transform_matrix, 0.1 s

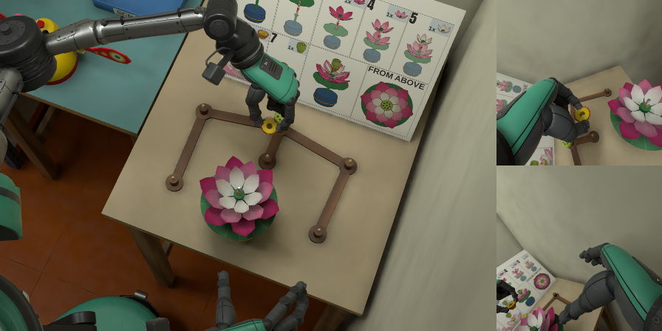R 439 64 298, 41 79 -45, 91 -36 18, 96, tips 15 -12 123, 21 106 124, 4 106 125, -13 107 122, -28 104 102. L 508 356 207, -14 -29 -95, -90 43 0, 10, tips 15 -30 124, 15 -65 125, 7 -45 63, -10 -42 56, -22 -42 51. Base. Camera 378 -141 1343, 7 35 -93, 99 -17 1
right matrix: 0.021 0.913 0.407 0.439 0.490 -0.365 0.792 0.064 0.872 0.183 -0.455 0.298; gripper: 0.096; thumb: 0.015 -0.012 0.123; index: 0.021 0.106 0.124; middle: 0.004 0.106 0.125; ring: -0.013 0.107 0.122; little: -0.028 0.104 0.102
left matrix: -0.404 -0.904 -0.137 0.508 -0.855 0.427 -0.294 0.356 0.324 -0.001 -0.946 0.207; gripper: 0.010; thumb: 0.015 -0.030 0.124; index: 0.015 -0.065 0.125; middle: 0.007 -0.045 0.063; ring: -0.010 -0.042 0.056; little: -0.022 -0.042 0.051
base: 0.000 0.000 0.000

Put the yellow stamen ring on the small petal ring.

right matrix: 0.021 0.913 0.408 0.439 0.490 -0.365 0.792 0.064 0.871 0.183 -0.455 0.298
left matrix: -0.297 -0.950 -0.101 0.486 -0.898 0.314 -0.308 0.324 0.324 -0.001 -0.946 0.237; gripper: 0.000; thumb: 0.016 -0.039 0.121; index: 0.016 -0.056 0.123; ring: -0.010 -0.044 0.055
